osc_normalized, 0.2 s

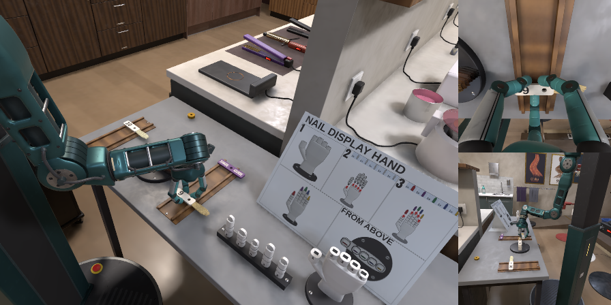R 328 198 21, 0 0 -100, 48 -88 0, 22, tips 0 -15 154, 14 8 153, -24 14 153. Base. Camera 495 -368 701, -8 75 -66, 98 17 8

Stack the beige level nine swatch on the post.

[0.000, 0.000, 0.000, 0.000, 0.000, 0.000, 0.90, 0.000, 0.000, 0.000, 0.000, 0.000, 0.000, 0.000, 0.000, 0.000, 0.000, 0.000, 0.000]
